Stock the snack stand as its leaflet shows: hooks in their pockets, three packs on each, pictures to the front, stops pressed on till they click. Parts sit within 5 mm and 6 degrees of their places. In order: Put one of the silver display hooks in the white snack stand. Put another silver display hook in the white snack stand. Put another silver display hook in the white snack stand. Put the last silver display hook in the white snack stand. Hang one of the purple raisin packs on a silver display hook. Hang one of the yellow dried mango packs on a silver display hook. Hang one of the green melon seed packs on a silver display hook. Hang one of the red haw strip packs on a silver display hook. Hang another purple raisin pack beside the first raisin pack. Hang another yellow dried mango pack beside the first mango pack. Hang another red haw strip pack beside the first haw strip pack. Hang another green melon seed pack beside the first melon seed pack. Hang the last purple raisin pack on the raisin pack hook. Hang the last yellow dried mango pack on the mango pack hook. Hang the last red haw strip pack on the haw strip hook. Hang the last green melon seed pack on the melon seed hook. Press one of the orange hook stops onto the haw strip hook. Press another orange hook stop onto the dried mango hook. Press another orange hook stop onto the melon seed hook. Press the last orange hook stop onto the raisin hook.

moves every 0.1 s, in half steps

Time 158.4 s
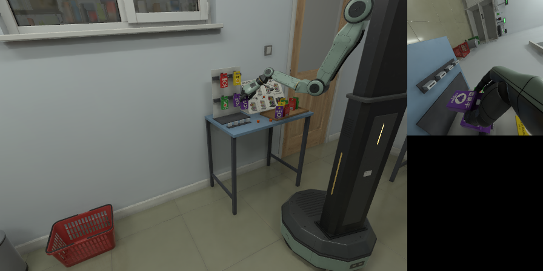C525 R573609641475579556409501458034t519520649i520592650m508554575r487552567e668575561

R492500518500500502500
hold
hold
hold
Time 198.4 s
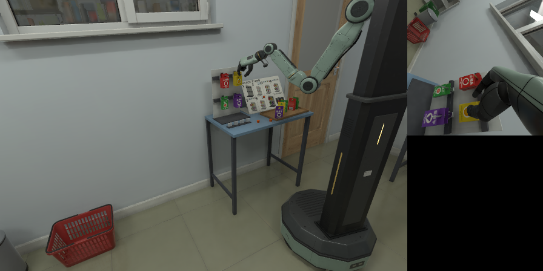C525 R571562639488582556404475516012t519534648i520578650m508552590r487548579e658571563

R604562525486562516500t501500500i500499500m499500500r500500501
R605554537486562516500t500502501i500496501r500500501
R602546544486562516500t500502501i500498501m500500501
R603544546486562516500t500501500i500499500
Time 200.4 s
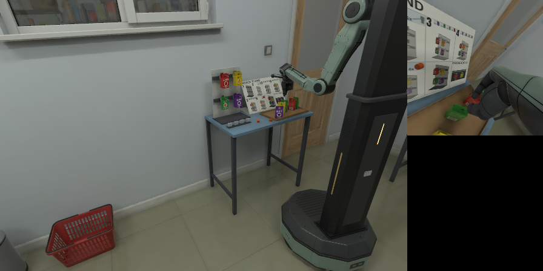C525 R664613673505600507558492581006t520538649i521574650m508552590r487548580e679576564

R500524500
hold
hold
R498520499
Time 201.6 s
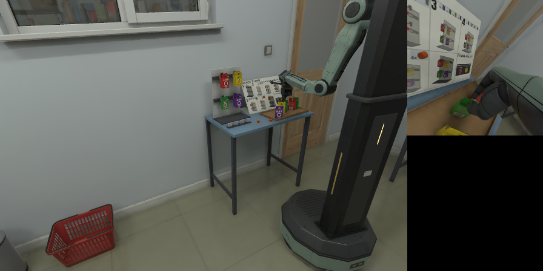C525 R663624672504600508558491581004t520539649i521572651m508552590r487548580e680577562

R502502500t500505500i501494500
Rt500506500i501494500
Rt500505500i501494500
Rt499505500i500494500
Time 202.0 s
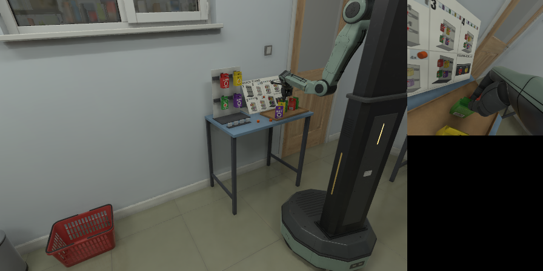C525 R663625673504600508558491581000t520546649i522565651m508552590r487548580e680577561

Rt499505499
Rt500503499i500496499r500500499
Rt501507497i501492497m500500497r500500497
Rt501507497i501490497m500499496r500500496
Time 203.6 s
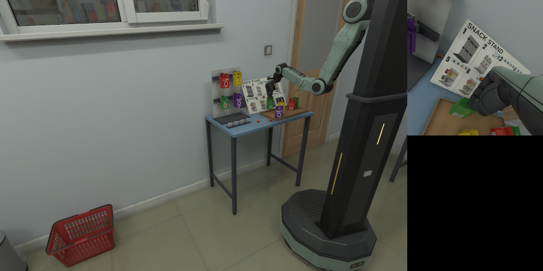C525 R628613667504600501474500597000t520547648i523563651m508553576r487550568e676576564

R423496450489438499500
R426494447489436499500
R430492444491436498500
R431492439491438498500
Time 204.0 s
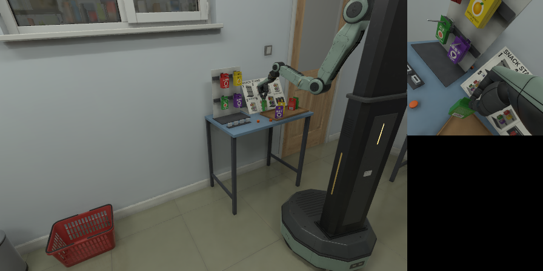C525 R612611655508600497432507573000t520547648i523563651m508554576r487552567e673575566

R432492437490438501500
R435492438490436501500
R436492438492436500500
R438490437492436502500
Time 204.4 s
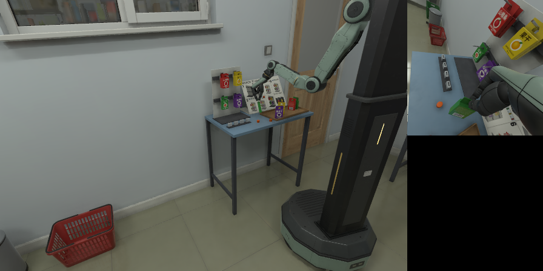C525 R598609641510599496406511532000t520547648i523563651m508554576r487552567e668573569

R440492437492436502500
R440492437492438502500
R440494437493438504500
R442494436493436506500
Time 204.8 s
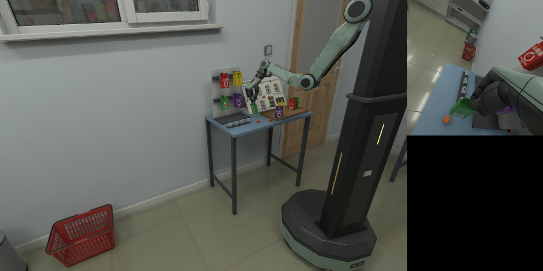C525 R584608627510599497402510484000t520547648i523563651m508554576r487552567e661569573

R444494436493436506500
R447494437493438506500
R447494437494438508500t502508498
R449496437494438508500
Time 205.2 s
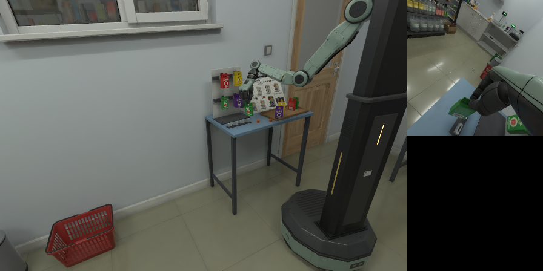C525 R572607613506600498421504439000t520547649i523563651m508554576r487552567e651563577

R451498436494438508500
R452500440492438508500
R455506446492442510500
R464516458492452510500
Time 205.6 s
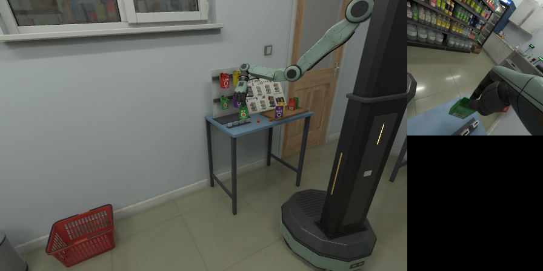C525 R561608600501600495456496410000t520547649i523563651m508554576r487552567e638554579

R473528468492460508500
R483540482493472506500
R494554493497488503500
R500554498
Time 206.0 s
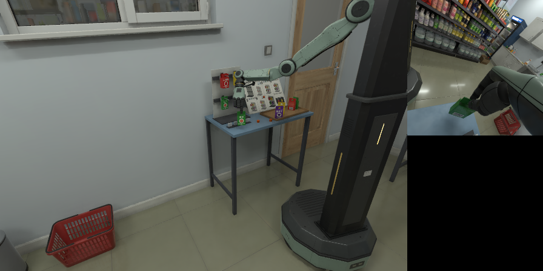C525 R558618597499600491472491404000t520547649i523563651m508554576r487552567e629546582

R500546500500500502500
R500534500
R500524500
R500514502
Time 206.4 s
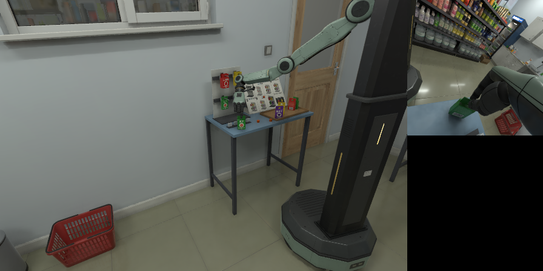C525 R558625597498600491472491404000t520547649i523563651m508554576r487552567e627542583

hold
R500500500
hold
Rt502507498i500493498
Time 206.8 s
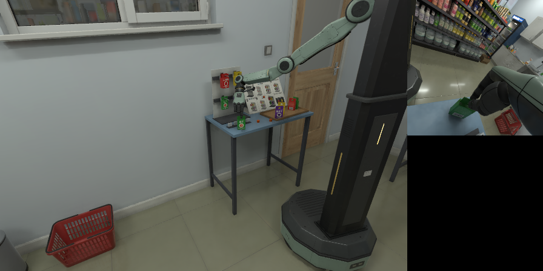C525 R558625597498600491472491404000t520547649i523563651m508554576r487552567e627542584

Rt501503499i500497499
R500498500t500499500i501500500
R500496500i501501500
R500496500
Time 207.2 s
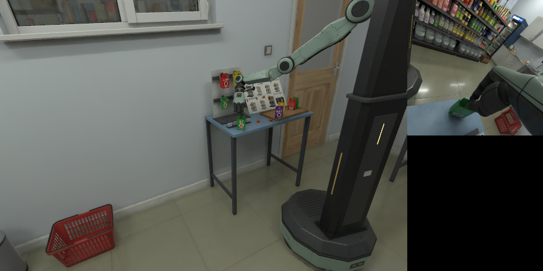C525 R558625597498600491472491404000t520544649i524562650m508554576r487552567e627543583

R500488500t500501499i499503500
R500478500t500500499i499508501
R500470500502502500500t500496499i498514501m500499502r500499502
R500462500504508501500t500492499i497521499m500499507r500498506
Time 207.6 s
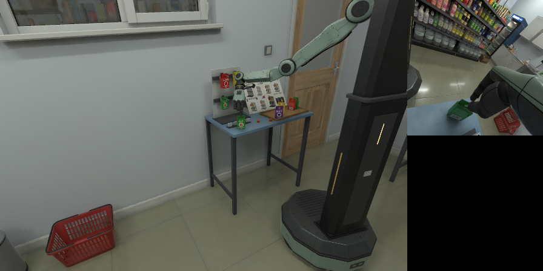C525 R558620597498600492471492405000t520542648i522569652m508553577r487552568e629546582

R500466498507514502500t500489500i498516498m500498509
R499480496511522503500t500489500m500500509r500499506
R499490496514526505500t500489500i499506500m500500506r500499506
R497496497516530506500t500489500i499507500m500500503r500499505
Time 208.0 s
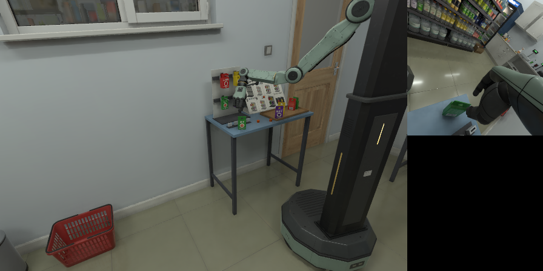C525 R557615597494600503455500411020t520529648i520584650m508552587r487549577e637556575

R497504495518538508500t500488500i499509500m500500503r500499504
R496508493521542509500t500488500i499511500r500499502
R498510492523546510500t500488500i500511500
R498512492526552512500i500509500
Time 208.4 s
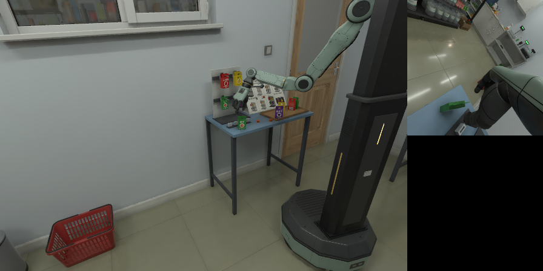C525 R556617596492597522427509432041t520515648i520596650m508552589r487548580e649568563

R500514492528554513500t500496500i500505500
R500514492528552513500
R500516492528552513500
R500516494528550513500
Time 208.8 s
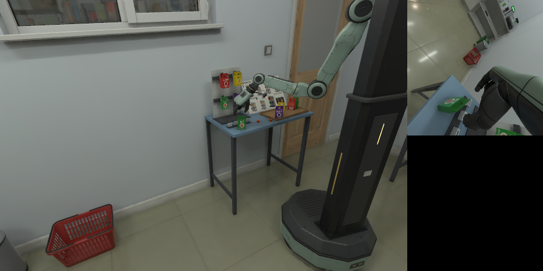C525 R557620596497590543405511470045t520512648i519600650m508552589r487548580e661576550

R503514495526546514500
R503512497522540515500
R503510497520532513500
R503510497517526510500
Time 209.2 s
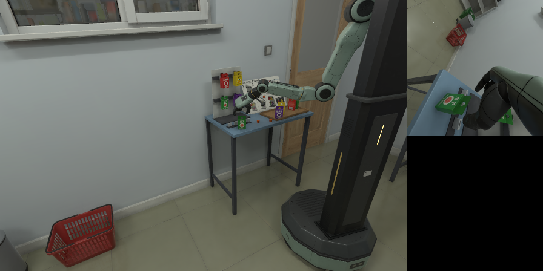C525 R558621596503582557400504499045t520512648i519600650m508552589r487548580e668578542

R502508500514520507500
R500506500510516506500
hold
hold
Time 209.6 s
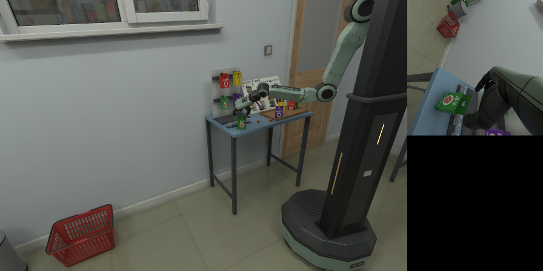C525 R558622596506579561400500509045t520512648i519600650m508552589r487548580e668578541

R502500500
hold
hold
hold
R505516503
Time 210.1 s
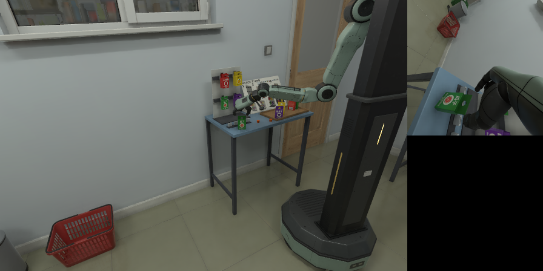C525 R558622596505579561400500509045t520512648i519600650m508552589r487548580e669578540

R510532506
R510538506
R507536502
R502532501
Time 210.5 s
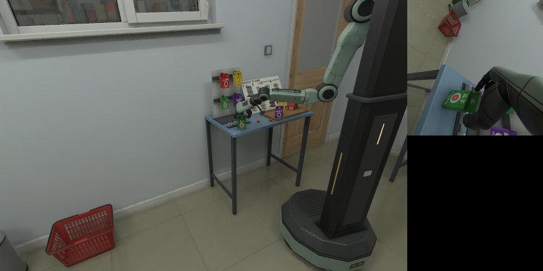C525 R560630597506579561400500509045t520512648i519600650m508552589r487548580e670579540

R500524500
R500512500
hold
hold
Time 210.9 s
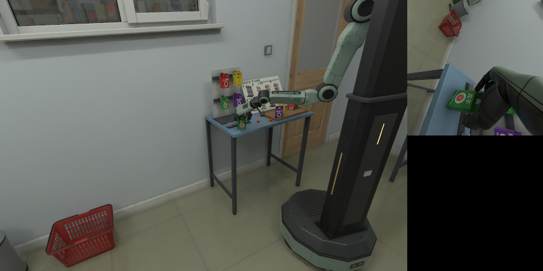C525 R560633597506579561400500509045t520512648i519600650m508552589r487548580e670579540

R500500500
Rt500504500i500498500
R500502500502502500500t500507500i500495500
R500504500i500495500
Rt500505500i500495500
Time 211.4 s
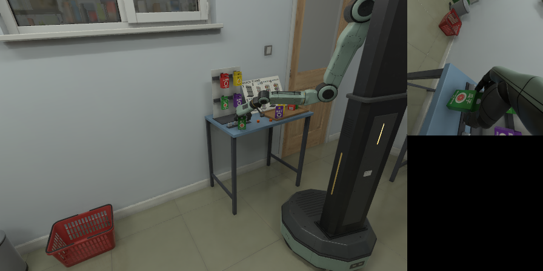C525 R560634597506578562400500510037t520518648i519596650m508552589r487548580e670579540

Rt500504500i500495500
Ri500495500
Rt500501500i500498500
Rt501505500i501495500m500500498r500500498
Rt500509499i501492499m500500496r500500496
Rt500510499i501491499
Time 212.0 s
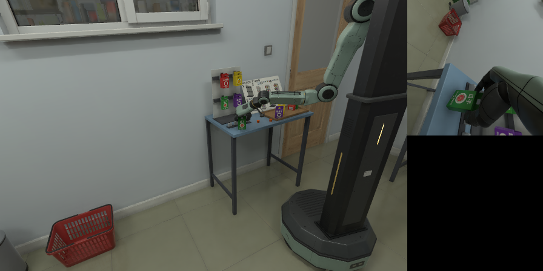C525 R560634597506578562400500510034t520520649i520592650m508552587r487548577e670579540

Rt500511499i501490499m500500496r500500496
R500496500i501490499m500500496r500500497
R500480500m500500496r500500497
R500462500t501510499m500500496r500501497
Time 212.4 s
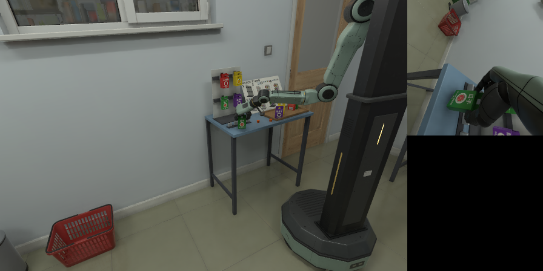C525 R560631597506578562400500510033t519521649i520592650m508552582r487548573e670579540

R498444507500496500500m500500496r500501497
R494432516500488500500
R486438535498478499500m500500497r500501497
R480452551498468499500
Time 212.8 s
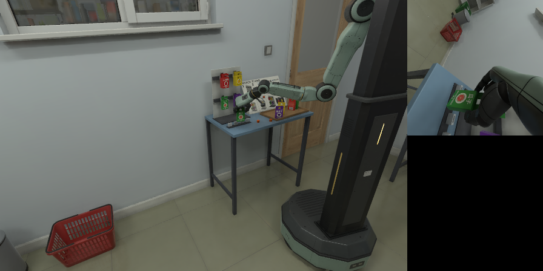C525 R557618602498579561400501497033t520520649i520592650m508552578r487550569e669578542

R478460559500464500500m500501498r500501498
R475468564500462500500r500502498
R476476566500462500500
R476480566500468502500
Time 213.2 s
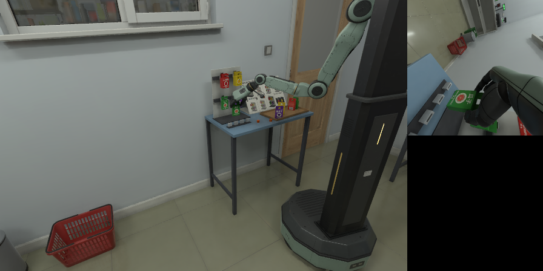C525 R551611616481579559405501468033t520520649i520592650m508553576r487552567e663576551

R476486566500476502500
R478490557500484502500
R479494547500492500500
R484496535
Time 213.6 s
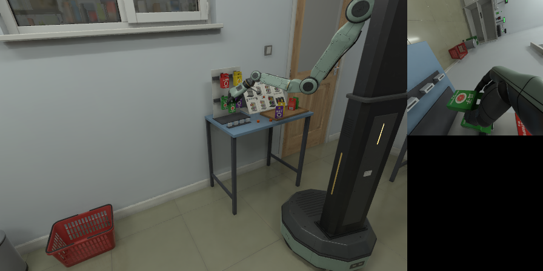C525 R546609628475579556409500459033t520520649i520592650m508553576r487552567e656571561

R489496528
R494498516
hold
R500500500
R500500500
hold
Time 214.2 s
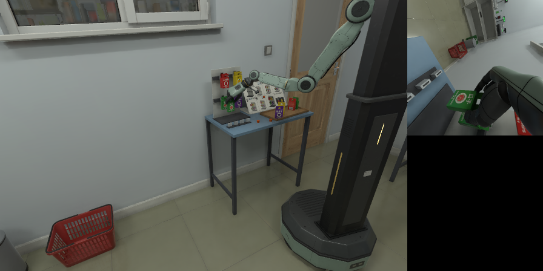C525 R544609631475579556409500459033t520520649i520592650m508553576r487552567e653569563

hold
R495500512
R490500523500498500500
R487498528
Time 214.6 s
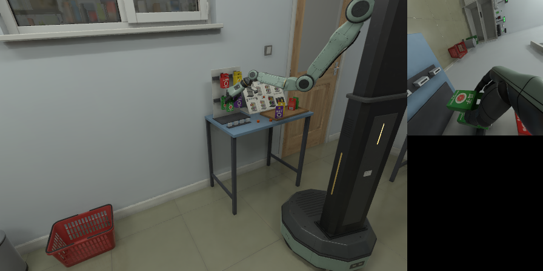C525 R543609634474579556409500458033t520520649i520592650m508553576r487552567e651568565

R487498530
R486498533
R486498533
R484498535
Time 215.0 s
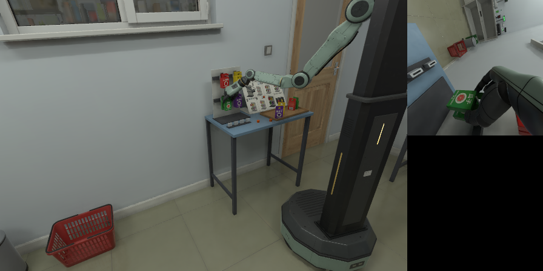C525 R540609642474579556409500458033t520520649i520592650m508553576r487552567e647564571

R484500535
R489504528
R492508518
R496504509
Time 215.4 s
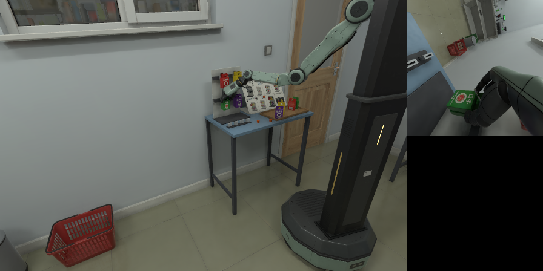C525 R537610648474579556409500458033t520520649i520592650m508553576r487552567e643560576

hold
hold
Rt500505500i500495500
Rt500501500i500499500
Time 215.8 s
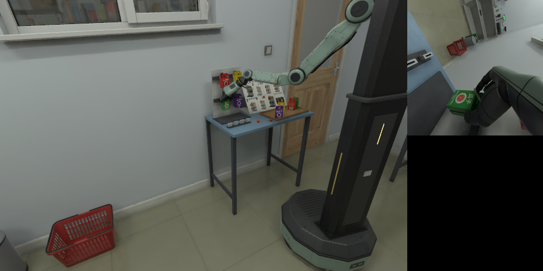C525 R537610648474579556409500458034t520520649i519593650m508553576r487552567e643559576

Rt500499500i500501500
hold
Rt500499500i500501500
Rt500499500i500501500
Rt500495500i500505500m500500501r500500501
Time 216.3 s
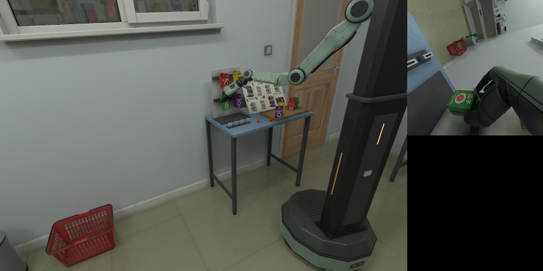C525 R537610647474579556409500458037t520518649i519595650m508553576r487552567e643559576

Rt500491500i500508500m500499506r500498505
Rt500490500i500509500m500498509r500498506
Rm500499509r500499506
Rm500500507r500499507
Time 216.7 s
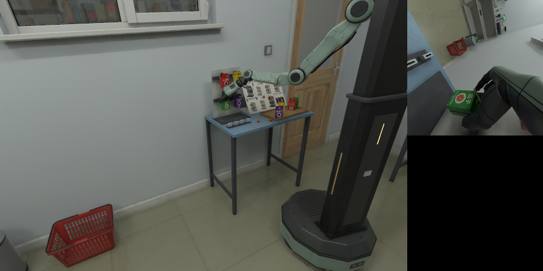C525 R537610647474579556409500458051t520508649i519604650m508552586r487550574e643559576

R501496498t500503500i500498500m500501505r500498507
R507480486t500501500i500499500
R514464474t500505500i501496500m500501500r500499501
R526452466t500501500i500499500m499500500r500500501
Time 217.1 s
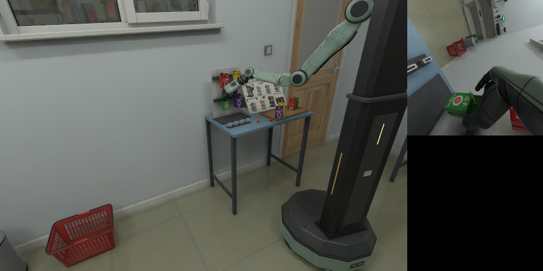C525 R539605643474579556409500458047t520511649i520602650m508553589r487548579e645562573

R540446465500504502500t500500499
R564452469500508502500t500504500i500496500r500500499
R585462476500512502500t500501500i500499500r500501500
R601478484498514500500t500503500i500497500r500500499
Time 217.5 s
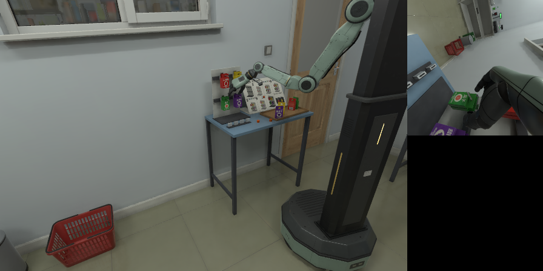C525 R555595637476578558407498464044t520513649i520599650m507552589r487549579e656570565

R613492491498518500500t500499500i500501500r500500501
R621502496498520500500
R621508496500520500500
R621514498500522498500
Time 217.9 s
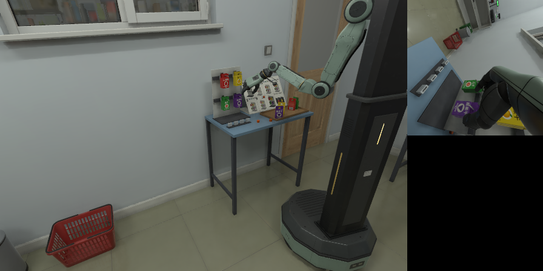C525 R582595635484578560403497477045t520513649i520600650m507552589r487548580e672578554

R621518498500522498500
R619518498500522498500
R620520500500524498500
R620522500501524496500
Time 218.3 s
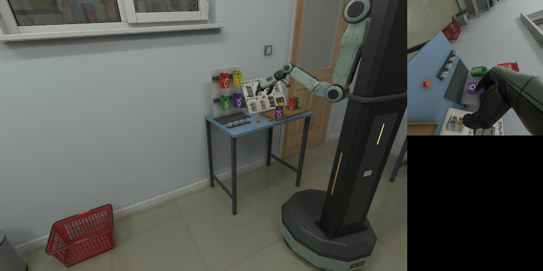C525 R609600635494579562400497494045t520512649i520600650m507552589r487548580e686581541

R619526498501524496500
R613530498501522498500
R605532498501522498500
R586538498499520496500
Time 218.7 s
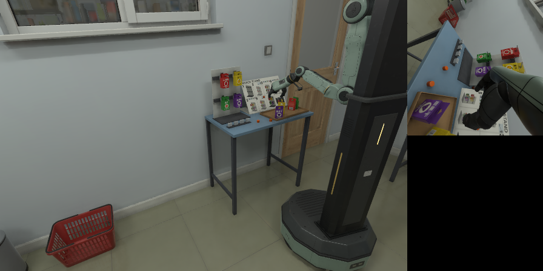C525 R633606634505579562401498510045t520512649i520600650m507552589r487548580e695581526

R564546500499514496500
R539554500501510498500
R515556500
R502548501
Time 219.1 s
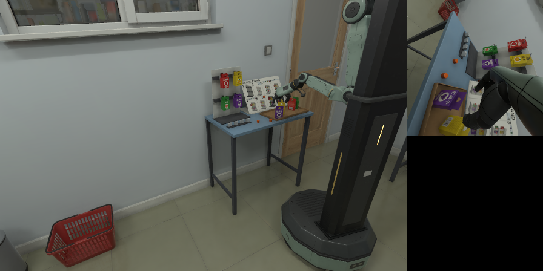C525 R640618634509578561401499516045t520512649i520600650m507552589r487548580e697580519

R500536500500500498500
R500522500
hold
hold
R500500500
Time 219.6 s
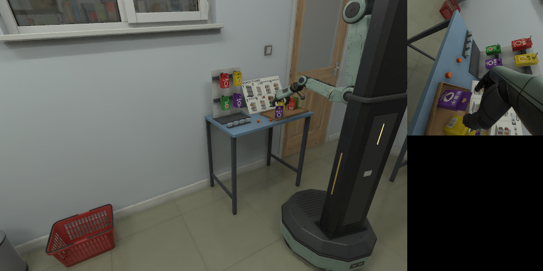C525 R640621634510578561401500516045t520512649i520600650m507552589r487548580e697580519

hold
R500504500
R500518500
R500532500500502500500
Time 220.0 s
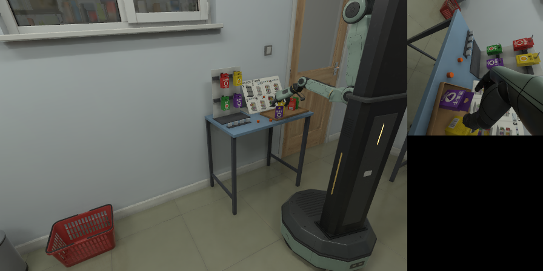C525 R640624634510578561401500516045t520512649i520600650m507552589r487548580e697580519

R500538500
R500536500
R500530500
R500522498
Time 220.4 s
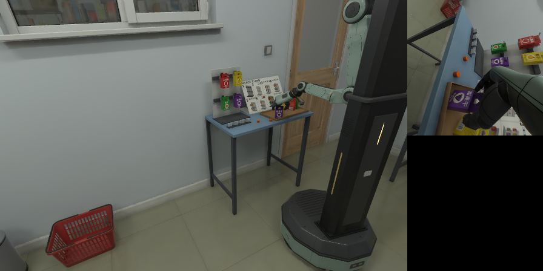C525 R640632634510578561401500517045t520512649i520600650m507552589r487548580e697580519

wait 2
R500500500
hold
Rt500503500i500498500
R500500502498500500500t500505500i500495500
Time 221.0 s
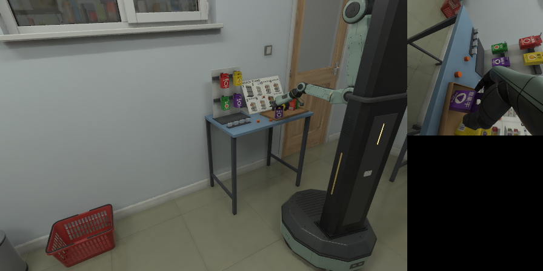C525 R640633634510578561401500517044t520513649i520600650m507552589r487548580e697580519

R500502502
Rt500505500i500495500
Rt500504500i500495500
Rt500504500i500495500
Rt500499500i500499500
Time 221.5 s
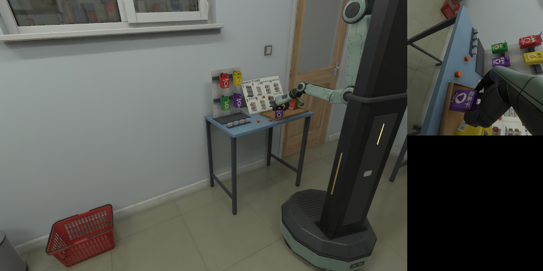C525 R640633634510579560401500517036t520518649i520593650m507552589r487548580e697580519

Rt500503500i500497500r500500499
Rt500507499i501493499m501500497r500500497
Rt500511499i501490499m501500496r500500496
hold
R500494500t501511499i501489499m500500496r500500496
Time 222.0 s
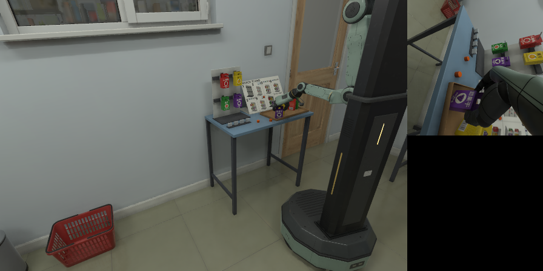C525 R640633634510579560401500517033t520520649i520592650m508552585r487548576e697580519

R500476500m500500496
R496456499500498502500m500500496r500500497
R479442499500494500500m500500496r500501497
R454438499500488500500
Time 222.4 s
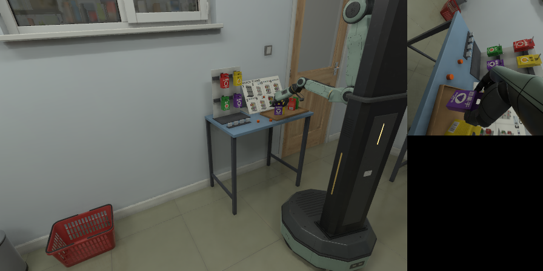C525 R637622634508579561401500513033t520520649i520592650m508552580r487549572e697580520

R423448499500478500500m500500496r500501497
R399462499500470500500
R388472498500468500500m500501497r500501497
R386478498499468502500
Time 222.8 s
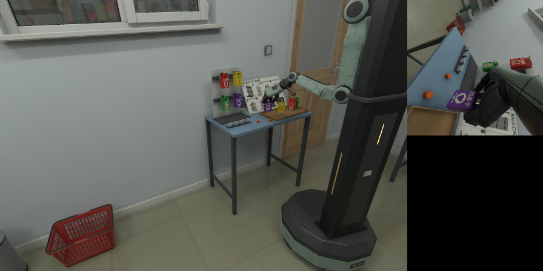C525 R614614634495579562400500492034t520520649i520592650m508553576r487550569e693581531

R384482499499468502500
R386482500499468502500m500501499r500501499
R392484505500470500500
R399486509500472500500
